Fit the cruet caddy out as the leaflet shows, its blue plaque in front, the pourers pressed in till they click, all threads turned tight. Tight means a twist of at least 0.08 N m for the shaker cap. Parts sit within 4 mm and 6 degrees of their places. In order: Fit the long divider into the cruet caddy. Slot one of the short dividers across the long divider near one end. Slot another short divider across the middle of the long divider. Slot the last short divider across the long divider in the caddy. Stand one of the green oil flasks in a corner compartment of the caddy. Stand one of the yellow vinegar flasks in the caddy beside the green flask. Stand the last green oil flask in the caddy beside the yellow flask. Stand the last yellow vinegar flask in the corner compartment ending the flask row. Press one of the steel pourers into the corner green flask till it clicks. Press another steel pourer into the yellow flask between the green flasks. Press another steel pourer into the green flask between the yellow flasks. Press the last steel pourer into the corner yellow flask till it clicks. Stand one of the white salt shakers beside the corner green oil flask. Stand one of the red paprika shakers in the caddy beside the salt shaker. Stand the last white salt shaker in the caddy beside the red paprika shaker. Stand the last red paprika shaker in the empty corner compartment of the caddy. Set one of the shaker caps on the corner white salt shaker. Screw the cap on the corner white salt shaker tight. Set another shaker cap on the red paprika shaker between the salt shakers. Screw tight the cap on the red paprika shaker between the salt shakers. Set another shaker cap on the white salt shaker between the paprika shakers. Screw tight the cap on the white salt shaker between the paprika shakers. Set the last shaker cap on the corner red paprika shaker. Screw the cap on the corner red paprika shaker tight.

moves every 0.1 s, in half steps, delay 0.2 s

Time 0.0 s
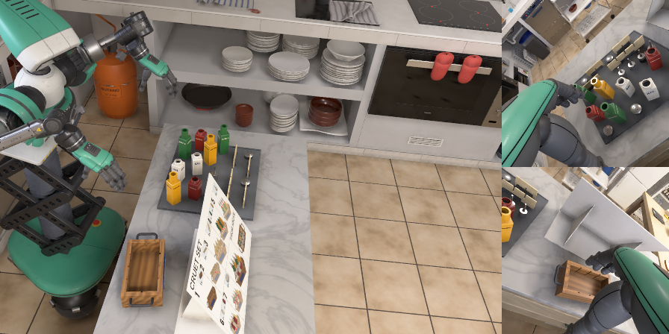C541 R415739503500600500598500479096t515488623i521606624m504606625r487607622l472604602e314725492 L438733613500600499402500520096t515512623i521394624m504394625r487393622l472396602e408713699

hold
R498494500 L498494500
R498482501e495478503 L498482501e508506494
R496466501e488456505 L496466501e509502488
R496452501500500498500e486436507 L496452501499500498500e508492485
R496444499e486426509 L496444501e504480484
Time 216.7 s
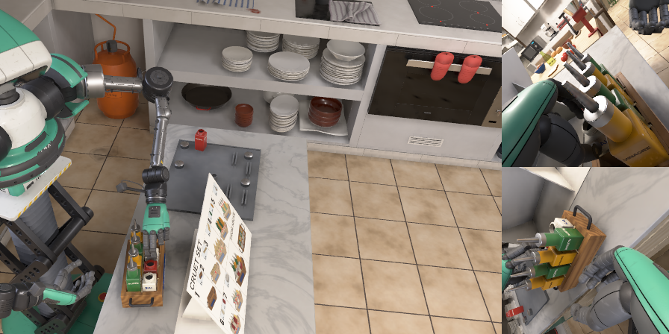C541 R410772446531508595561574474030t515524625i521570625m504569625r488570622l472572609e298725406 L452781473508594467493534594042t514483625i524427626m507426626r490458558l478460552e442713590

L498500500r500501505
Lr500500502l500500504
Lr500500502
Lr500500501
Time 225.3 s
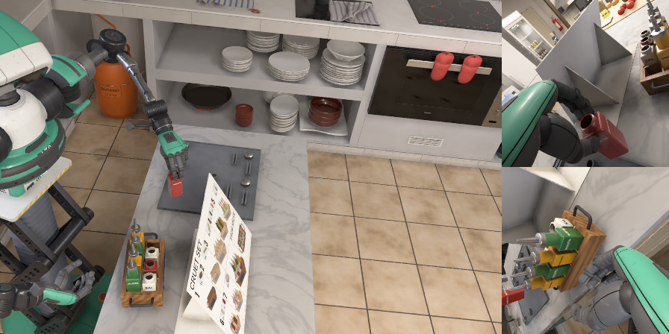C541 R410772446531508595561574474030t515524625i521570625m504569625r488570622l472572609e298725406 L461762536519594472452534581028t515475625i524432626m507431625r490457556l478458551e395706639

L482486389500524498500e599494439
L482486389498524500500
L482488389498526500500
L480498388498526500500
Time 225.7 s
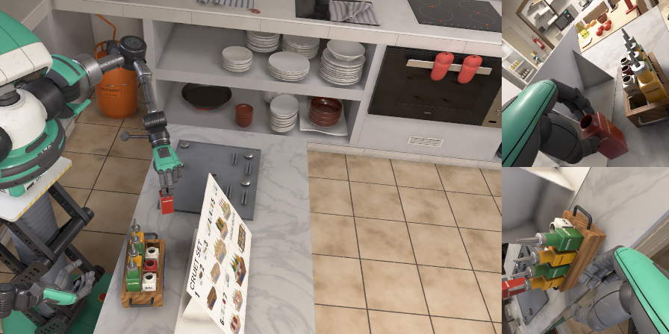C541 R410772446531508595561574474030t515524625i521569625m504569625r488570622l472572609e298725406 L457760513514594470467533589028t515475625i524432626m507431625r490457556l478458551e415706629

L481510391499526498500
L486528412499520498500
L492542449498514500500e533514448
L498540483e514510477
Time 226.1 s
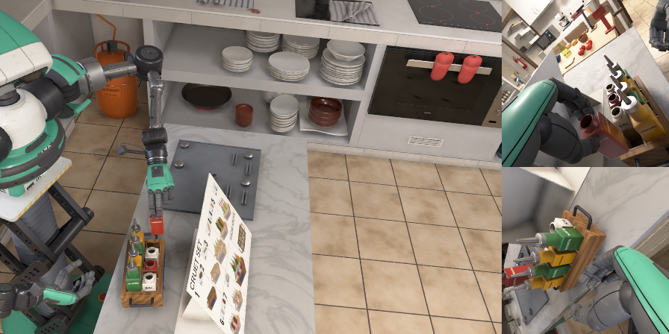C541 R410772446531508595561574474030t515524625i521570625m504569625r488570622l472572609e298725406 L453760490509594467484534593028t515475625i524432626m507430625r490457556l478458551e432706613

L500522500
hold
hold
hold
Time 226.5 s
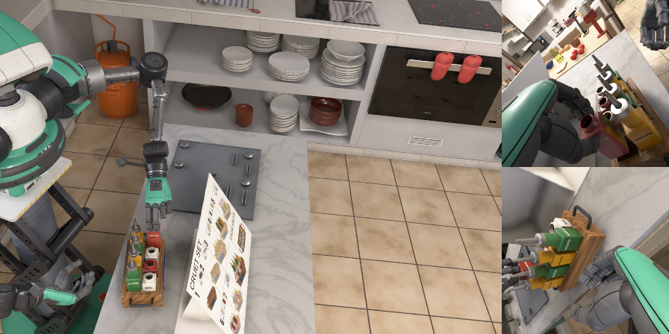C541 R410772446531508595561574474030t515524625i521570625m504569625r488570622l472572609e298725406 L452767486507594466488534593028t515475625i524432626m507431625r490457556l478458551e436708605

L500500500
L498502500502502500500
L497504497
L495506497502502500500t503479494i498511497
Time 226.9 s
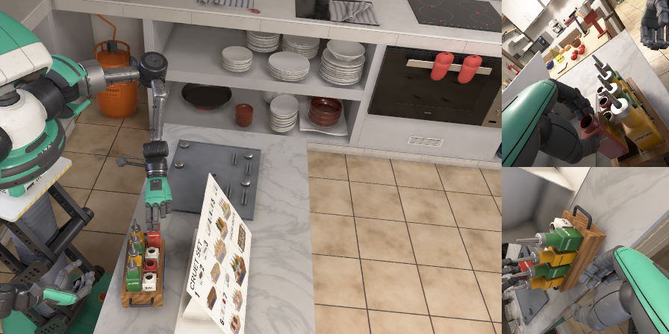C541 R410772446531508595561574474030t515524625i521570625m504569625r488570622l472572609e298725406 L452767486507594466488534593028t515475625i524432626m507431625r490457556l478458551e436708606

L495506497
L495506497502502500500
L495506497
L497508497
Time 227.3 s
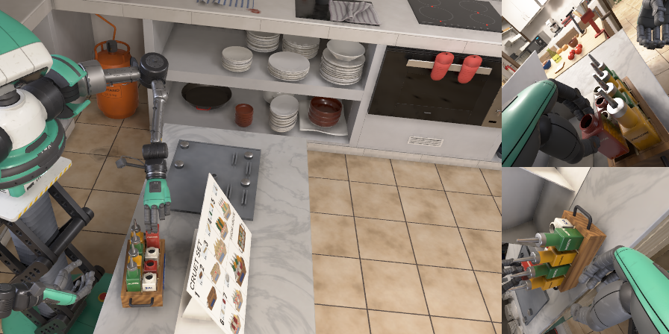C541 R410772446531508595561574474030t515524625i521570625m504569625r488570622l472572609e298725406 L451768486506594468489533594028t515475625i524432626m507431625r490457556l478458551e437708605

L498510500
L500510500
L500510502
L500510500
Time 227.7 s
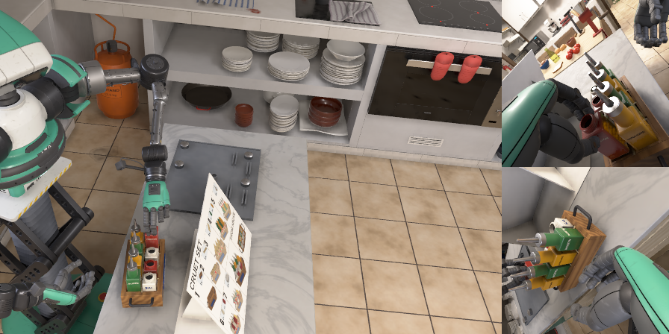C541 R410772446531508595561574474030t515524625i521570625m504569625r488570622l472572609e298725406 L451770485506595468489532594028t515475625i524432626m507431625r490457556l478458551e437709604

L500512500
L500512500
L500510500
L500510500
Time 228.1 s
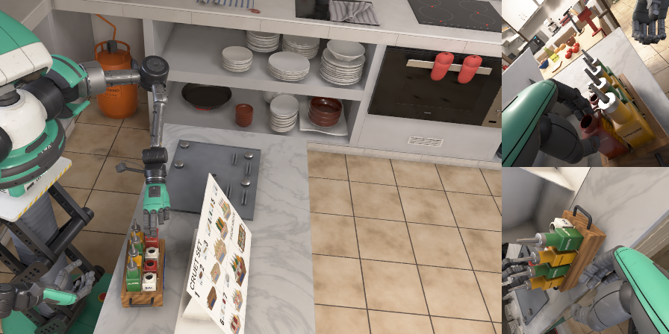C541 R410772446531508595561574474030t515524625i521570625m504569625r488570622l472572609e298725406 L451772485506595468489532594028t515475625i524432626m507431625r490457556l478458551e437710603

L500510500
L498512501
L498510501
L500510500
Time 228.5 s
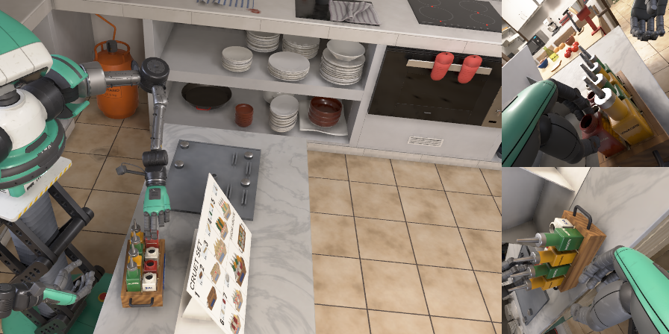C541 R410772446531508595561574474030t515524625i521570625m504569625r488570622l472572609e298725406 L451775485506595468489532594028t515475625i524432626m507431625r490457556l478458551e437711603

L500512500
L500512500
L500512500
L500510500
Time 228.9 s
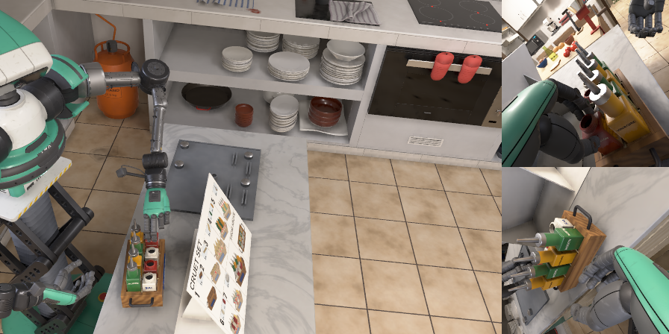C541 R410772446531508595561574474030t515524625i521570625m504569625r488570622l472572609e298725406 L451777485506595468489532594028t515475625i524432626m507431625r490457556l478458551e437713603

L500510502
L500510502
L500512500
L500512500
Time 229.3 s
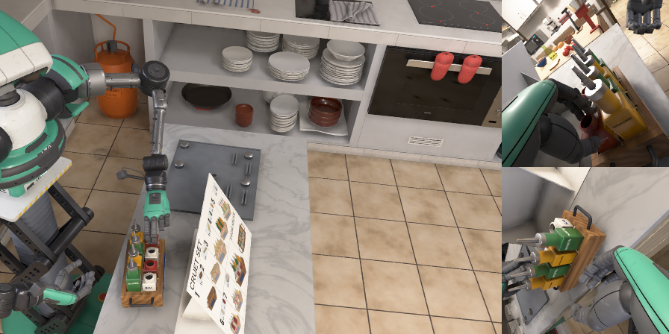C541 R410772446531508595561574474030t515524625i521570625m504569625r488570622l472572609e298725406 L451780485506595468489532594028t515475625i524432626m507431625r490457556l478458551e437714602

L500510500
hold
hold
hold
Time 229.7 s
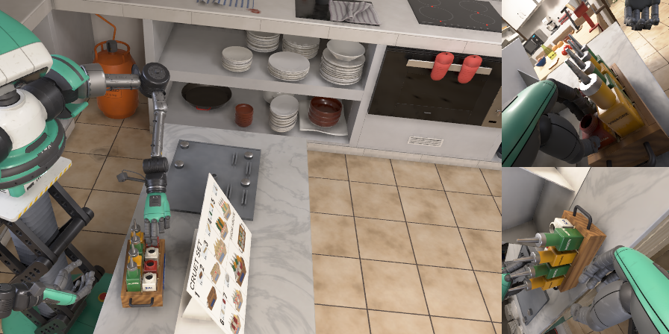C541 R410772446531508595561574474030t515524625i521570625m504569625r488570622l472572609e298725406 L451782485506595468489532594028t515475625i524432625m507431625r490457556l478458551e437716602

Lt501489498i499506499m500506498
Lt499500500i500501500m500501500
L500498500t500501500i500499500m500499500
L500496500t500501500i500498500m500498500
Lt501501500i500498500m500497500
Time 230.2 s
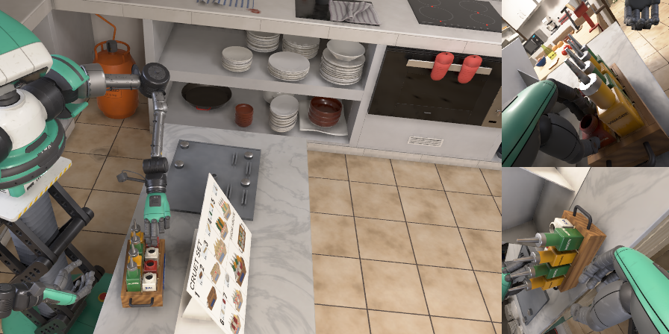C541 R410772446531508595561574474030t515524625i521570625m504569625r488570622l472572609e298725406 L451782485506595468489532594030t515476625i524431626m507431625r490457556l478458551e437716602

Lt500502500i500497500m500496500
Lt500504500i500496500m500496500r500502504l501502502
Lm500498500l500501503
Lr500502507l501502505
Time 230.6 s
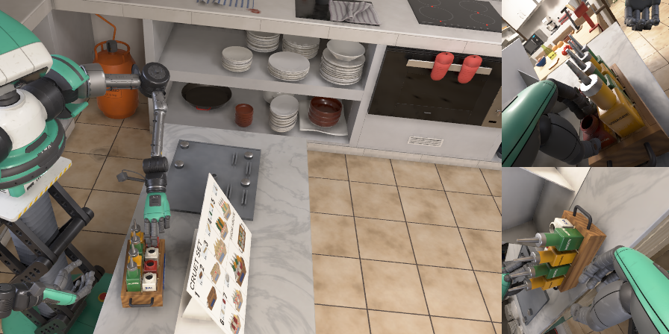C541 R410772446531508595561574474030t515524625i521570625m504569625r488570622l472572609e298725406 L451781485506595468489532594036t515478625i524428626m507427625r490457556l478458551e437716602

L500482500l500501503
L500452500r500500504
L500422500l500500502
L500404500r500500502
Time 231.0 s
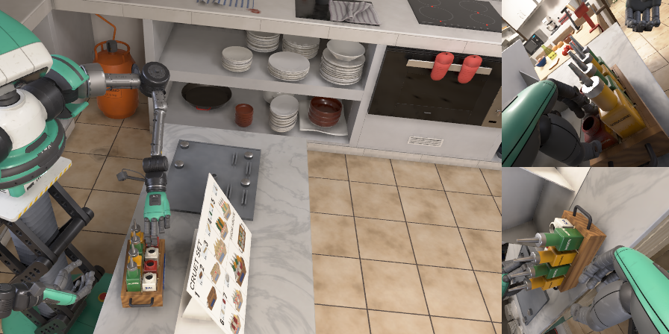C541 R410772446531508595561574474030t515524625i521570625m504569625r488570622l472572609e298725406 L451779485506595468489532594040t515481625i524426626m507426625r490460563l478460556e437715602

L499398504501500502500e495444513
L500396508l501500502e492444517
L502408527r500500501e480454532
L501430554
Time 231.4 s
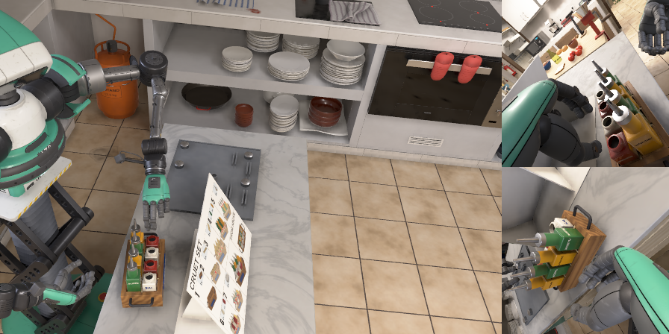C541 R410772446531508595561574474030t515524625i521570625m504569625r488570622l472572609e298725406 L451761486506595468489532594040t515481625i524425626m507426625r490459565l478460558e437706605

L505448573l500501501
L505476581
L503494563
L502502533
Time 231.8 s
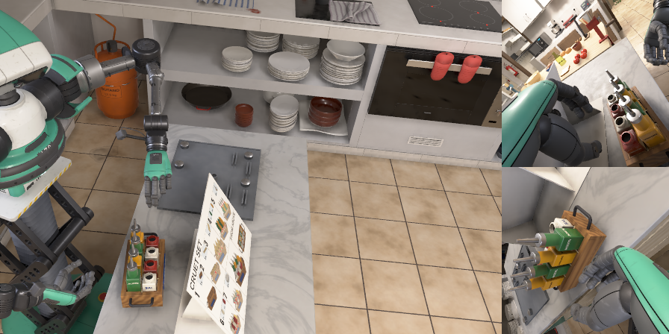C541 R410772446531508595561574474030t515524625i521570625m504569625r488570622l472572609e298725406 L451747496506595468489532594040t515481625i524425626m507426625r490459566l478461560e430700614

hold
hold
L500500498
hold
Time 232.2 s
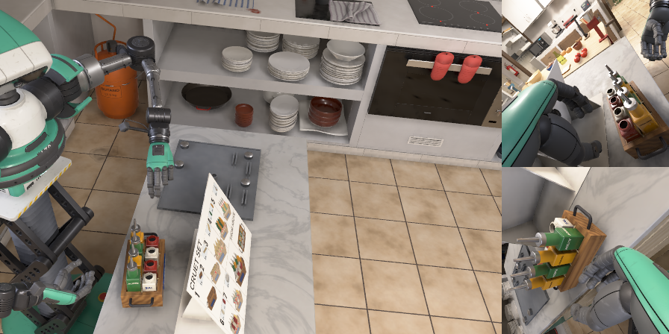C541 R410772446531508595561574474030t515524625i521570625m504569625r488570622l472572609e298725406 L452747503506595468489532594040t515481625i524425626m507426625r490459566l478461560e425701621

Lt500503500i499496500m499504498
Lt500512501i497485501m498517488
Lt500523500i494477500m499529468
Lt501525499i494478499m500524459
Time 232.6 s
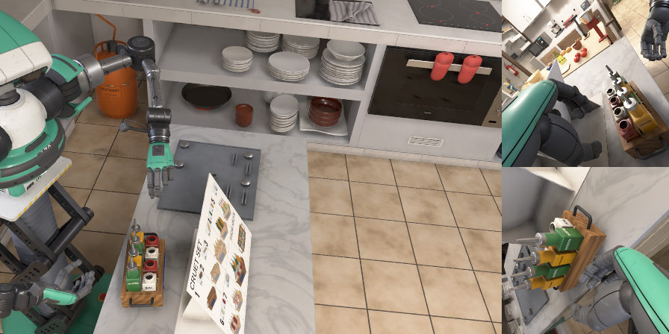C541 R410772446531508595561574474030t515524625i521570625m504569625r488570622l472572609e298725406 L452747503505595468489532594042t515483625i524423626m506428624r490459566l478461560e425701621

Lt500519497i494484497m501512465
Lm501502485
Lt500504499m500501494
Lm500500496
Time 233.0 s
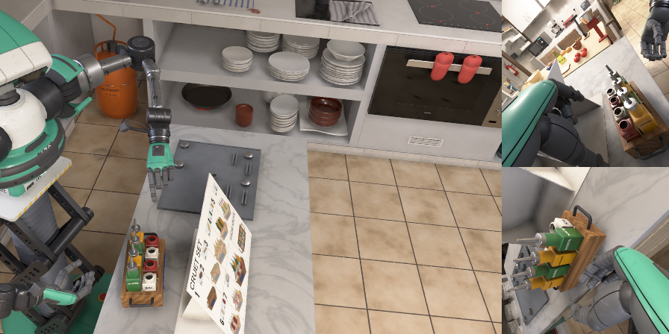C541 R410772446531508595561574474030t515524625i521570625m504569625r488570622l472572609e298725406 L452747503505595469489532594068t515510624i516396625m506456579r490459566l478461560e425701621

L501502506t500493501i500503501
L502512533502498500500t500488501i500508501
L503522564506494501500t500488501i500511501
L505532590508490502500t500488500i500512500
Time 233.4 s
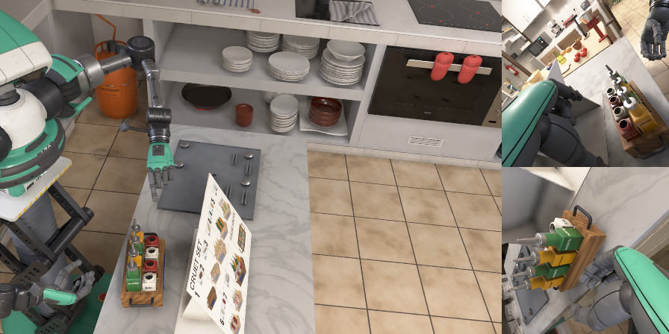C541 R410772446531508595561574474030t515524625i521570625m504569625r488570622l472572609e298725406 L452748503505595469489532594066t515508624i515397625m506456574r490459566l478461560e424701621

L507536600510490502500t500487500i500512500
L506538604512490503500t500487500i500513500
L508536603512490503500t500498500i500503500
L508536603512490503500t500494500i500506500m500500499r500500499l501500499
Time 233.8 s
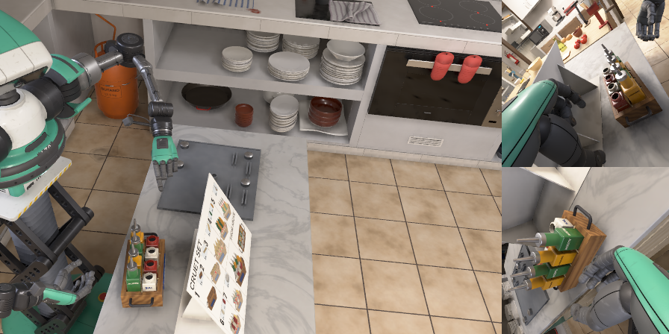C541 R410772446531508595561574474030t515524625i521570625m504569625r488570622l472572609e298725406 L453754521506596474482527595042t515492624i515413625m506456574r490459566l478461560e413704630

L508538603510492502500t500499500i500503500m501500500r500501500l501500500
L508538603509492504500t500497500i500505500e428508524
L508538603511490505500t500501500i500501500m500500501e437508516
L508538603511490505500t500492499i500509499m500500499r500499499l500499499e439510514
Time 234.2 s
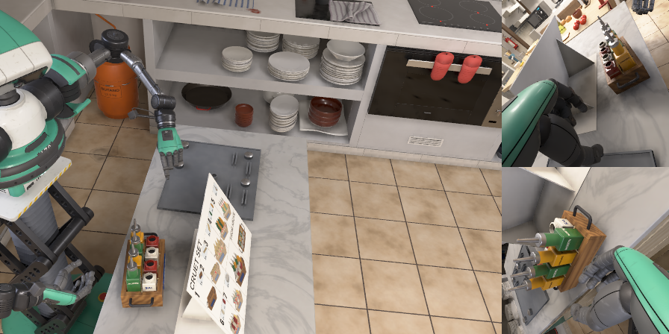C541 R410772446531508595561574474030t515524625i521570625m504569625r488570622l472572609e298725406 L455762542507598481476520595033t515486624i515420625m506456574r490460566l479461559e398705638

L508536603511490505500t500499500i500502500m499500500r500499500l500499500
L508538603511490505500t500496500i500504500
L508538603511490505500t500501500i500497500m500500501l500500501
L509540601509490504500
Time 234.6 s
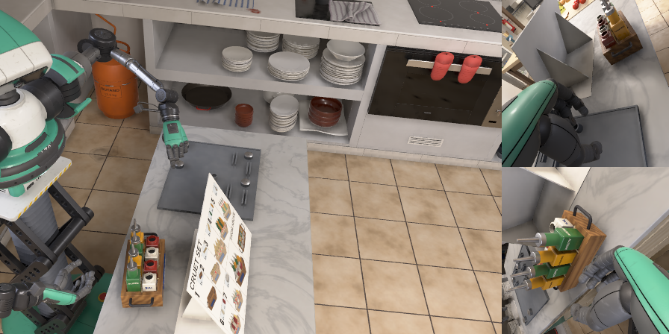C541 R410772446531508595561574474030t515524625i521570625m504569625r488570622l472572609e298725406 L457769563504599488468513594027t515483624i515425625m506456574r490459566l479460559e386707641

L509544601509490504500t500501500
L508550596511490505500e481504504
L507558590511490505500e491504502
L505566565507492504500e508504500
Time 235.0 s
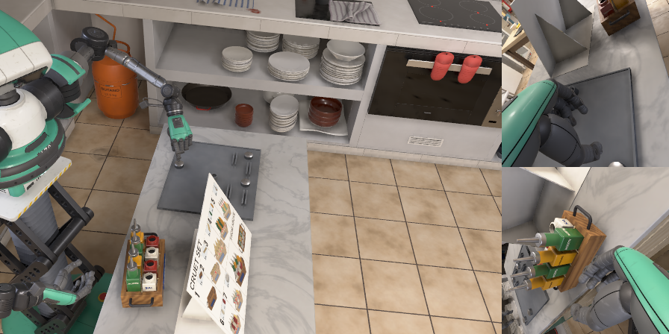C541 R410772446531508595561574474030t515524625i521570625m504569625r488570622l472572609e298725406 L458778584502600495462506592028t515483624i515423625m506456574r490459566l479461560e379707642

Re500498500 L505566540506494501500e517502498
L502544517
L501516506
hold
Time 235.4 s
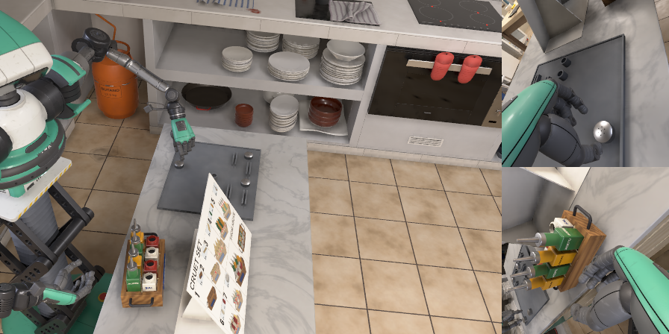C541 R410772446531508595561574474030t515524625i521570625m504569625r488570622l472572609e298725406 L459791596500600500457500590029t515484624i515423625m506456574r490459566l479461560e379708642

hold
hold
L503518497
L503536495500498502500
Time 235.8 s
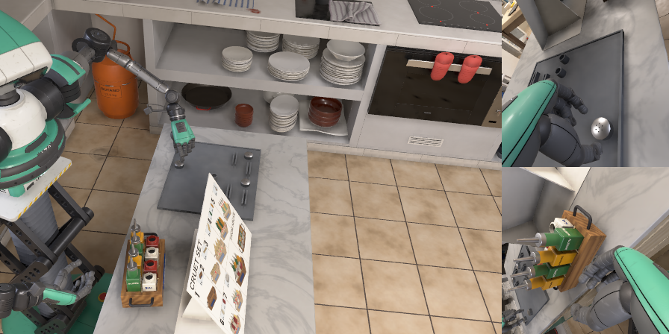C541 R410772446531508595561574474030t515524625i521570625m504569625r488570622l472572609e298725406 L459792596501600500457500590029t515484624i515423625m506456574r490459566l479461560e380708642

L503546497
L500540500
L500526500
hold
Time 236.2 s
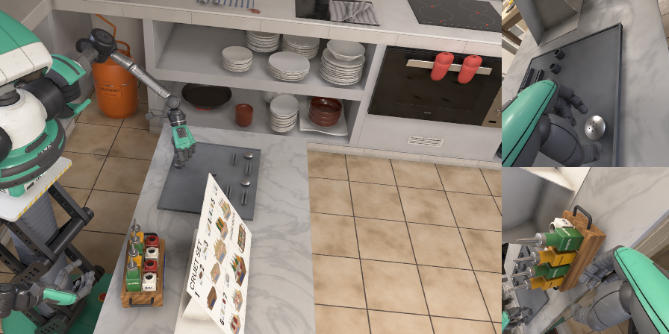C541 R410772446531508595561574474030t515524625i521570625m504569625r488570622l472572609e298725406 L460798596499600500456500590029t515484624i515423625m506456574r490459566l479461560e383708642

hold
Lt500497500i500502500
Lt500495500i500504500
Lt500495500
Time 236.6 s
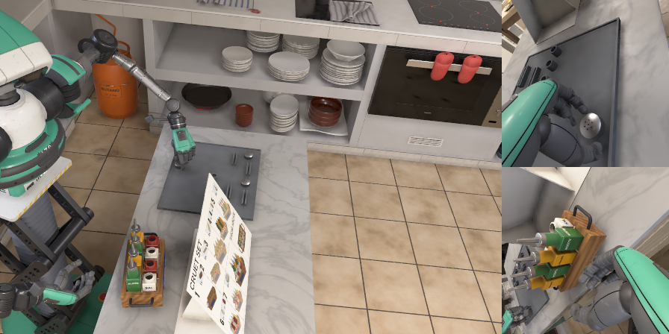C541 R410772446531508595561574474030t515524625i521570625m504569625r488570622l472572609e298725406 L460801596500600500456500590029t515483624i515423625m506456574r490459566l479461560e385708641

Lt500496500i500504500
Lt500496500i500503500
Li500503500
Lt500496500i500503500
Lt500499500i500503500
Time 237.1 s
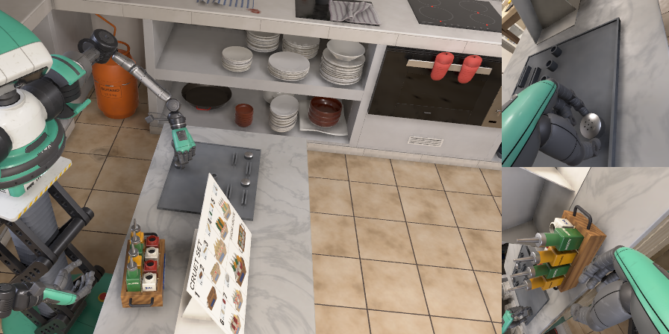C541 R410772446531508595561574474030t515524625i521570625m504569625r488570622l472572609e298725406 L460801596500600500456500590020t515477624i515428625m506456574r490459566l479461560e385708641

Lt500497499i500502500l500500499
Lt500493498i500507499m500500497r500500498l500500498
Lt501488497i501511497r500500497l501500497
Lm500500497r500500497
Lt501488498i502512498m500500497r500500497l501499497
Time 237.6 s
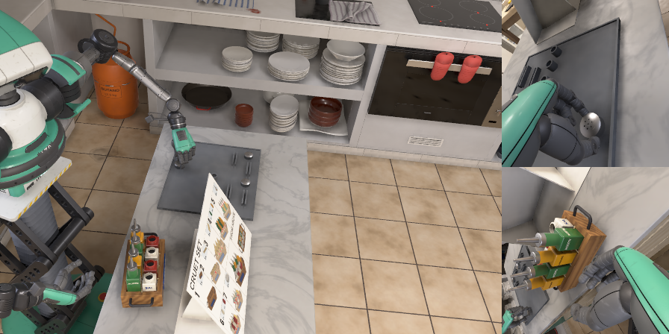C541 R410772446531508595561574474030t515524625i521570625m504569625r488570622l472572609e298725406 L460801596500600500456500590017t515475624i515429625m506456573r490459565l478461559e385708641

Lm500500497r500500497
Lt501487497m500500497l500500498
Li501513497m500500497r500500497l500500498
Lm500500497l500500498
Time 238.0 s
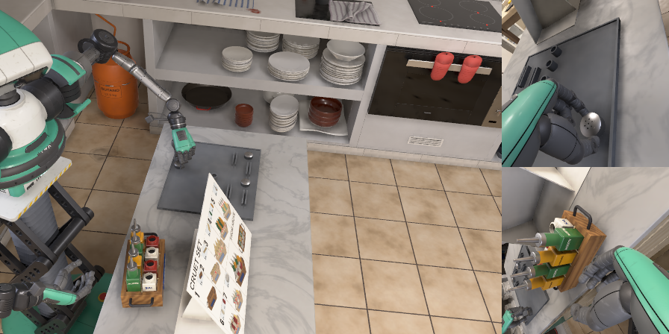C541 R410772446531508595561574474030t515524625i521570625m504569625r488570622l472572609e298725406 L460801596500600500456500590016t515474624i516430625m506456569r490459561l479460555e385708641

Lm500500497r500499497l500499498
L499482494m500500497l500499498
L498450481500498500500
L499432454500494500500m500499498r500499498l500499498
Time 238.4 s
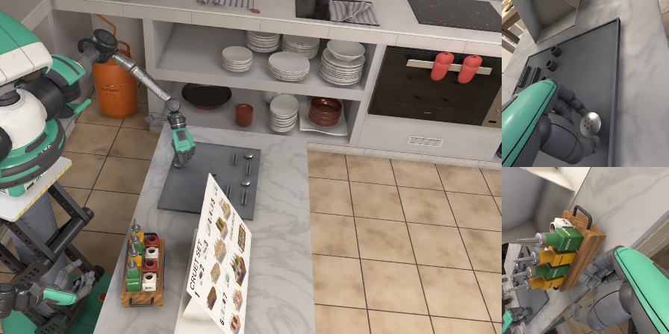C541 R410772446531508595561574474030t515524625i521570625m504569625r488570622l472572609e298725406 L460801596500600500456500590016t515474624i515430625m507456565r490459558l478459553e385708641

L498434421502492500500
L498448397500492500500
L497460384500494500500
L497468382500494500500
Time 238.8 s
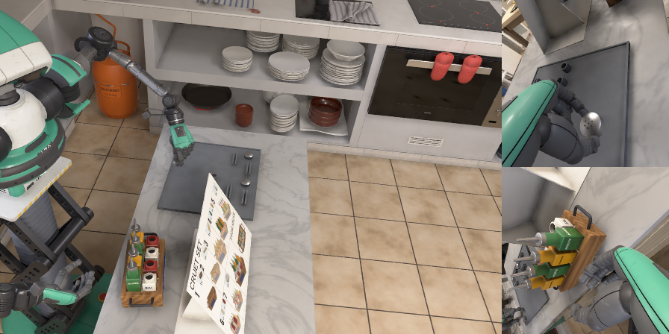C541 R410772446531508595561574474030t515524625i521570625m504569625r488570622l472572609e298725406 L459788585500600501453499588016t515474624i515430625m506455563r490458556l478458551e382706642

L496470380500492500500
L496472382498490500500
L496472380498492500500
L496474382498492500500
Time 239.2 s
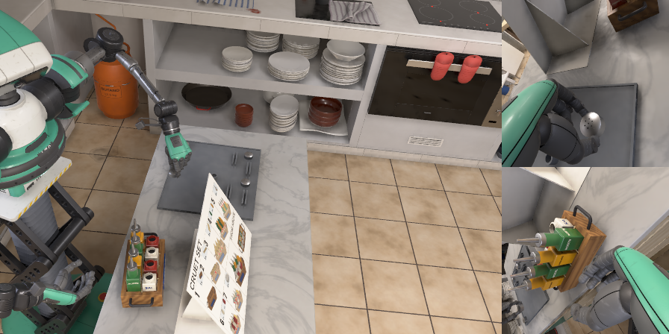C541 R410772446531508595561574474030t515524625i521570625m504569625r488570622l472572609e298725406 L459782561500600501449499586016t515474624i515430625m506455563r490458556l478458551e392705640

L496474380500492500500e595504455
L498474380500490500500e597498445
L498472380499490498500e598494433
L496474382498492500500e595494422
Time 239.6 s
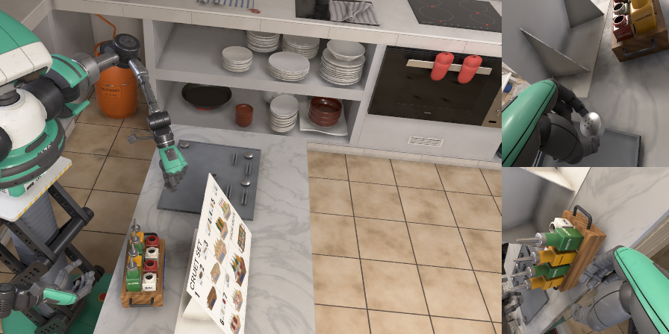C541 R410772446531508595561574474030t515524625i521570625m504569625r488570622l472572609e298725406 L457777537499600500445499583016t515474624i515430625m506455563r490458556l478458551e408707633

L496474382498492500500
L497472382500492500500
L496472380499492498500
L496474380499492498500
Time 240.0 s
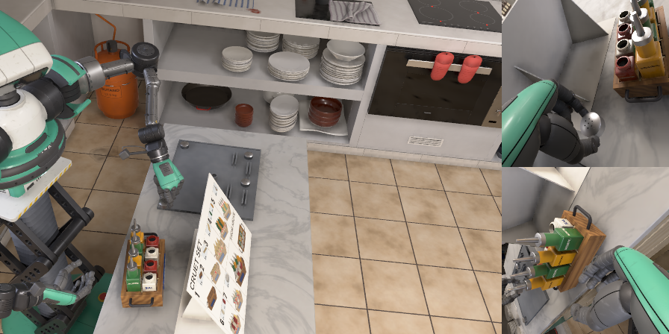C541 R410772446531508595561574474030t515524625i521570625m504569625r488570622l472572609e298725406 L456772513499600500440500580016t515474624i515430625m506455563r490458556l478458551e427706618

L496474380498492500500e555496384
L496472382500492500500e545490383
L496472382500492500500e533490378
L496478382498492500500e523494380
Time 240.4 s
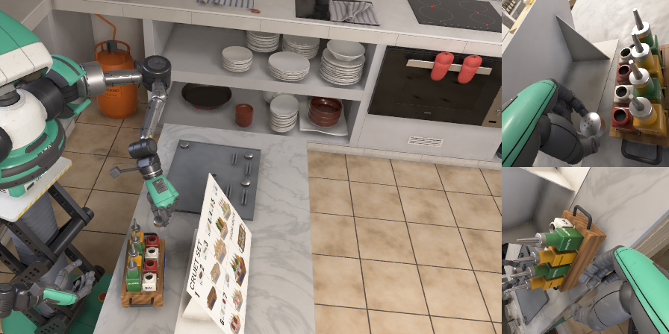C541 R410772446531508595561574474030t515524625i521570625m504569625r488570622l472572609e298725406 L456767489499600500436500576016t515474624i515430625m506455563r490458556l478458551e441705596

L496482380498492500500e512496380
L495498384499492498500e503504377
L496522388499492498500e493516383
L496546413t500488497i502514496r500499500
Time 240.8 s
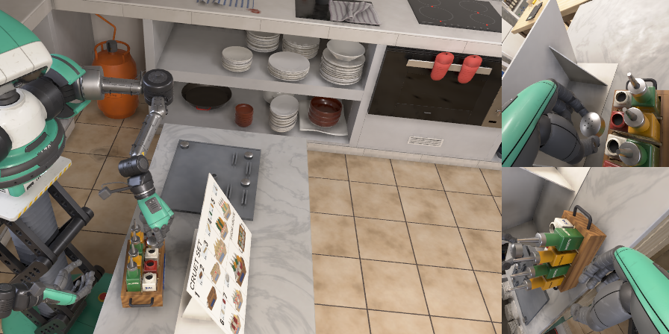C541 R410772446531508595561574474030t515524625i521570625m504569625r488570622l472572609e298725406 L455762465499600500431499573016t515474624i515430625m506455563r490458556l478458551e446704571

L499558452498496500500
L501550486
L501528502
hold
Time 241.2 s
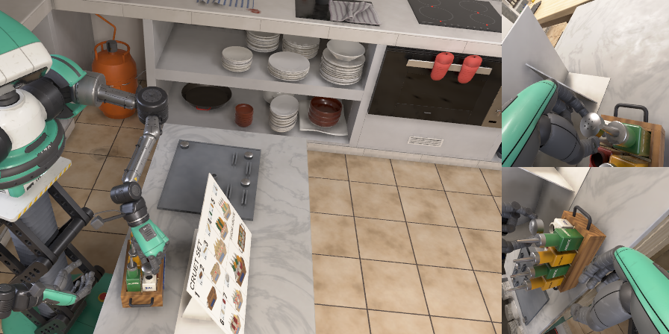C541 R410772445531508595561574474030t515524625i521570625m504569625r488570622l472572609e298725406 L454771450499600500429499570016t515475624i515431625m506455563r490457556l478458550e444708553

L501500502
hold
hold
hold
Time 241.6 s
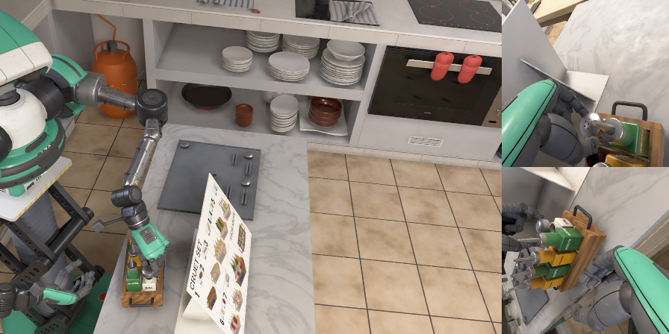C541 R410772446531508595561574474030t515524625i521570625m504569625r488570622l472572609e298725406 L454773450499600499429500570017t515475624i515431625m506455563r490457556l478458550e444710552

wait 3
L502500500
L500504500
L500508502
L498510501
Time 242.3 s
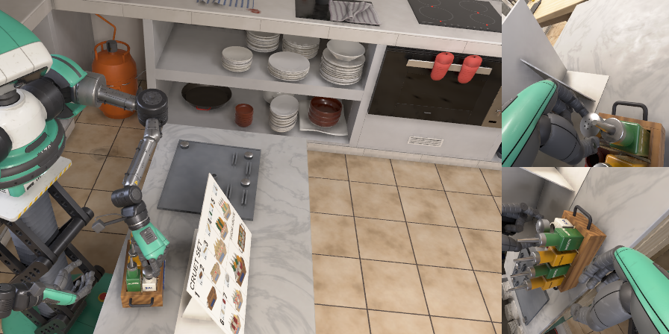C541 R410772446531508595561574474030t515524625i521570625m504569625r488570622l472572609e298725406 L454773451500600499429500570017t515475624i515431625m506455563r490457556l478458550e444710553

L498510501
L498510500
L498510500
L500510500
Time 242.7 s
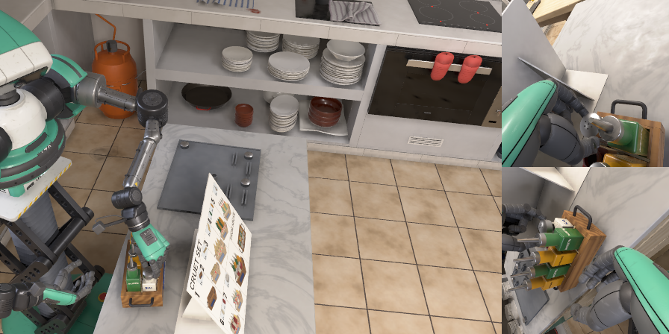C541 R410772446531508595561574474030t515524625i521570625m504569625r488570622l472572609e298725406 L454775451500600499429500570017t515475624i515431625m506455563r490457556l478458550e444711553

L500510500
L500508500
L498506500
L500506500
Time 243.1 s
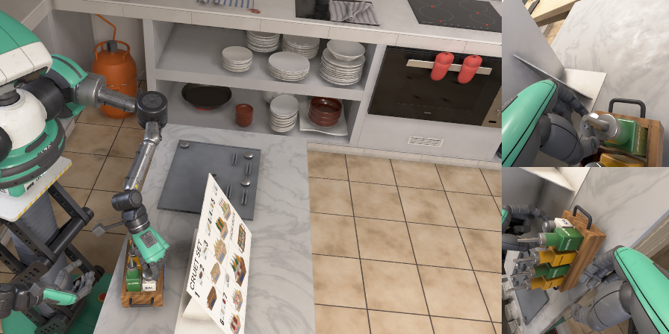C541 R410772446531508595561574474030t515524625i521570625m504569625r488570622l472572609e298725406 L454777451500600499429500570017t515475624i515431625m506455563r490457556l478458550e444712552

L500506500
hold
L500498500
hold
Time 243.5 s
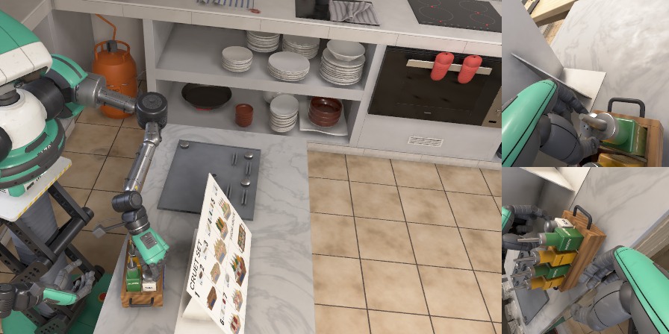C541 R410772446531508595561574474030t515524625i521570625m504569625r488570622l472572609e298725406 L454778451500600499429500570017t514475624i515431625m506455563r490457556l478458550e443713552

hold
hold
hold
Lt502486497i501512497
